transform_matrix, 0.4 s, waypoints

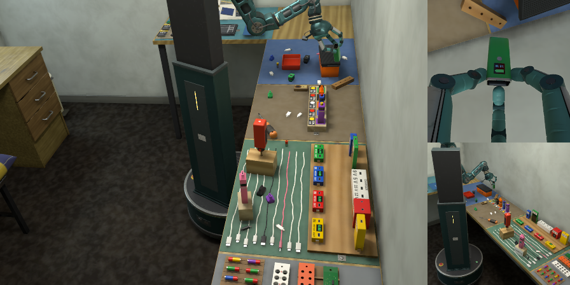R 352 -426 208, 37 -55 -75, 85 -12 51, 28, tips 0 -27 152, 23 13 152, -12 7 148. Base. Camera -1411 -1192 1148, 59 53 -61, 61 -79 -10
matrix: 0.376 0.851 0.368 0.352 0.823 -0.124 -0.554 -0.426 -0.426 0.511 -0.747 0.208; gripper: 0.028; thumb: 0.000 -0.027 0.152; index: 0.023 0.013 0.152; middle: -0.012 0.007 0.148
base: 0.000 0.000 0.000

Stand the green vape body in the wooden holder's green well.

matrix: 0.013 0.955 0.297 0.242 0.886 0.127 -0.445 -0.416 -0.463 0.269 -0.845 0.141; gripper: 0.014; thumb: 0.000 -0.018 0.148; index: 0.010 0.007 0.147
